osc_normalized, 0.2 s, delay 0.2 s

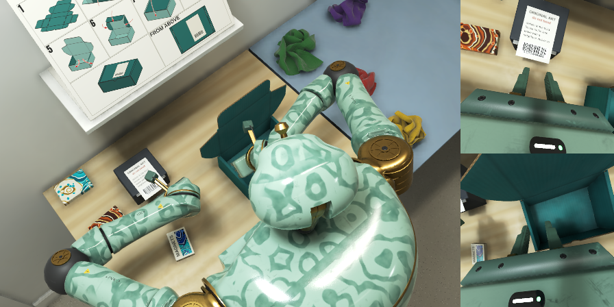R 368 -119 139, 45 -3 -89, -8 -100 -1, 32. L 443 102 104, 54 1 -84, 2 -100 0, 32. Base. Camera -42 232 1253, 36 -27 -89, -64 -77 -3

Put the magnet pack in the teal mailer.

[0.001, 0.002, 0.000, 0.000, 0.000, 0.000, 0.42, 0.000, 0.000, 0.000, 0.000, 0.000, 0.000, 0.41, 0.052, 0.141, 0.002]
